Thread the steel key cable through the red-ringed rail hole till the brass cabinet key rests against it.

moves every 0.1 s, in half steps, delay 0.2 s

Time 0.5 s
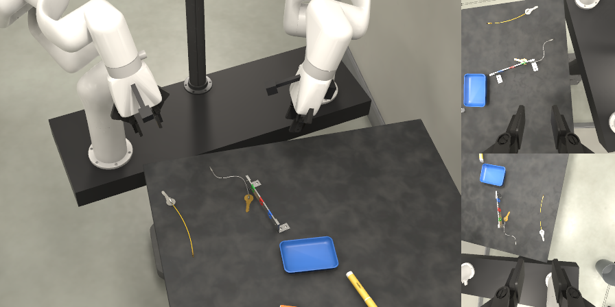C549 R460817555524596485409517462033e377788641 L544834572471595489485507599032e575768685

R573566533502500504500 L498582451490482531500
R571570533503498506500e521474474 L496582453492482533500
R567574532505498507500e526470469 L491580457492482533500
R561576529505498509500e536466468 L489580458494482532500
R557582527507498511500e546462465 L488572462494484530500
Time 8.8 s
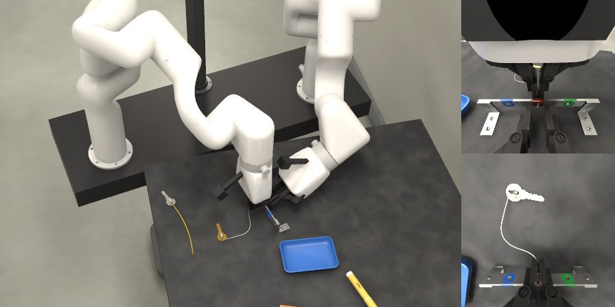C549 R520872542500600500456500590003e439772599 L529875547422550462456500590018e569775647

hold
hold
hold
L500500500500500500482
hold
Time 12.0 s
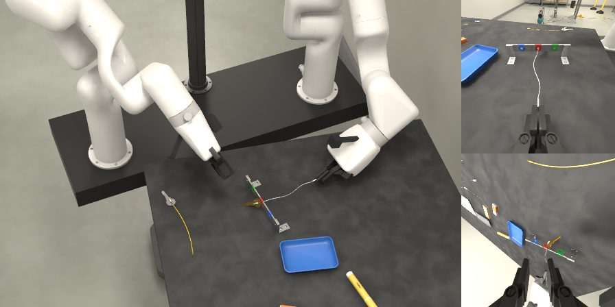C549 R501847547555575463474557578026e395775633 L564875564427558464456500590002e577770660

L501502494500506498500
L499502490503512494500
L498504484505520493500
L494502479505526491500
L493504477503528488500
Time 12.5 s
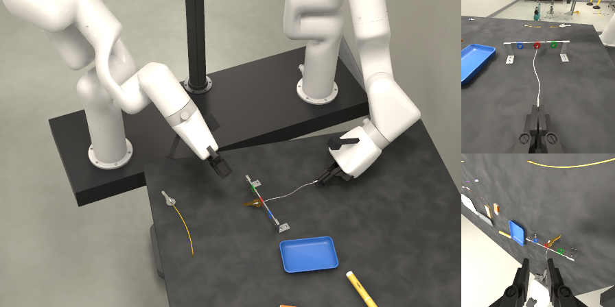C549 R500847548555574463475558577026e393776634 L564875562427562471463500593002e577771656

L493504477504528486500
L490504479503526488500
L492502483501520490500
L493502487501514494500
L497502494500508496500
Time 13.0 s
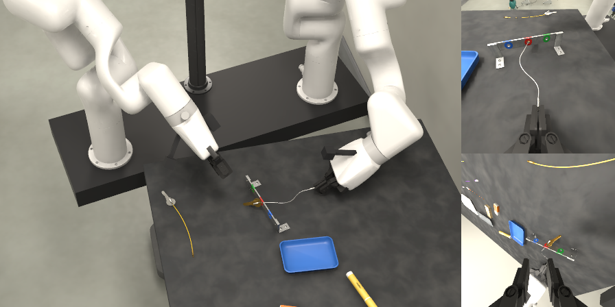C549 R501847547555574463475558577026e394776634 L562876557429569488484500599002e576774648

hold
hold
hold
L500500500500500500524
hold
hold
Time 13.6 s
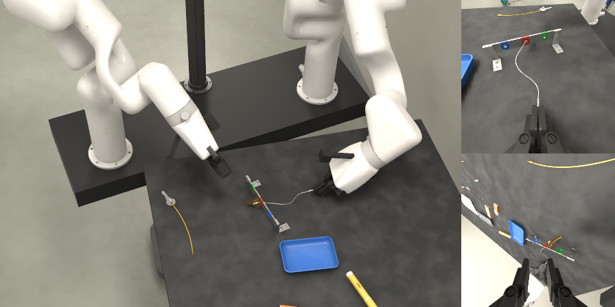C549 R500847547555574463475558578026e393776634 L562876555430571492489500599002e576775645

hold
L500498500
L504486500
L508470501
L514446500
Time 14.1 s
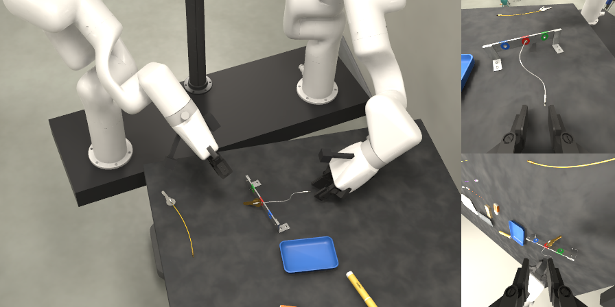C549 R501847547555574463474558578026e393776634 L562876555430571492489500599030e576775645

L516430502
L518420502
L516426502
L512444501
L508464501
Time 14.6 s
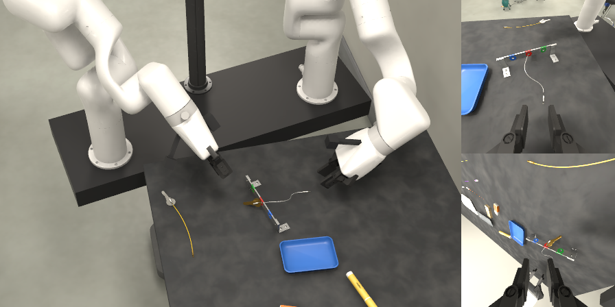C549 R500847547555574463474558578026e393776634 L565862556430571492489501599030e577773652

L504484500
hold
hold
hold
L500500500
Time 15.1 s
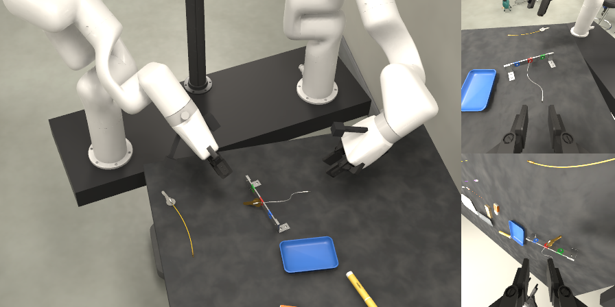C549 R501847547555574463474558578026e393776634 L567853556430571492489500599030e577772655

hold
hold
hold
hold
hold
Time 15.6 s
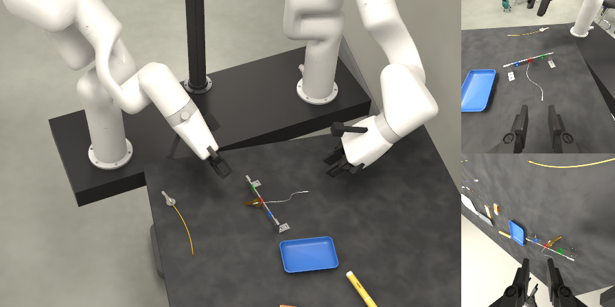C549 R501847547555574463474558578026e393776634 L567853556430571492489500599030e577772655

hold
hold
hold
hold
hold
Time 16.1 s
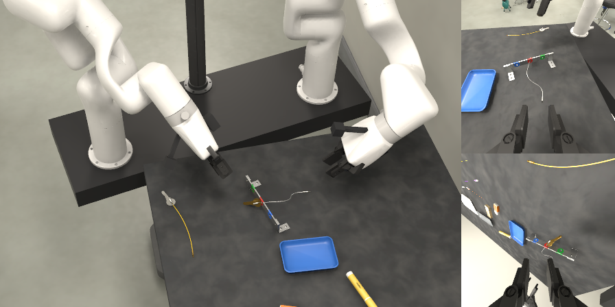C549 R501847547555574463474558578026e393776634 L567853556430571492489500599030e577772655

done
